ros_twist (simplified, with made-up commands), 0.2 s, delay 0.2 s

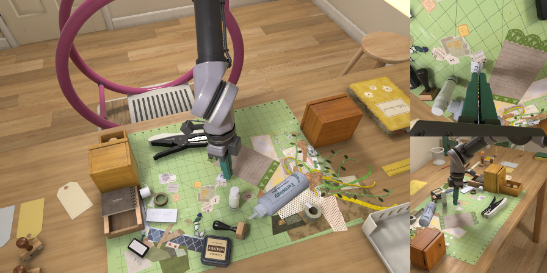R 87 -866 801, 10 -10 -99, 65 76 -1, 2. Camera -55 -1266 1453, 14 63 -76, 96 -27 -4

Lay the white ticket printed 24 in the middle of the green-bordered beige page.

twist: {linear: {x: 0.115, y: 0.077, z: -0.032}, angular: {x: 0.01, y: -0.01, z: -0.01}}
gripper: {position: 0.003}
